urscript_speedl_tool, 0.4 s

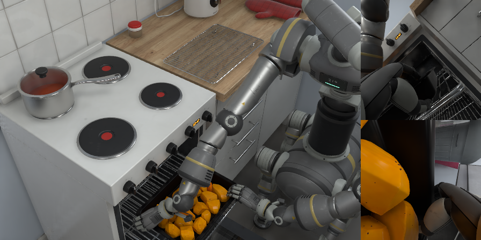R -135 1230 828, -48 69 55, -66 14 -74, 31, tips 12 16 104, 18 60 105, 4 60 105, -10 64 102, -22 66 91. L 206 1228 939, -59 67 45, 53 74 -40, 35, tips 13 -18 104, 18 -70 105, 3 -62 105, -10 -63 102, -23 -69 92. Camera 1817, 0 67 75, 100 0 0

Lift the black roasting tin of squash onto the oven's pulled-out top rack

speedl(in_tool([-0.001, 0.001, -0.013, 0.00, 0.00, 0.00]), a=5) # right
rq_move(147) # right
set_thumb([0.000, 0.000, 0.000]) # right
set_index([0.000, 0.000, 0.000]) # right
set_middle([0.000, 0.000, 0.000]) # right
set_ring([0.000, -0.007, 0.000]) # right
set_little([-0.005, -0.006, 0.003]) # right
speedl(in_tool([-0.001, -0.003, -0.015, 0.00, 0.00, 0.00]), a=5) # left
rq_move(138) # left
set_thumb([0.000, 0.006, 0.002]) # left
set_index([0.000, 0.010, -0.002]) # left
set_middle([0.000, 0.000, 0.000]) # left
set_ring([0.000, 0.000, 0.000]) # left
set_little([0.000, 0.009, 0.000]) # left
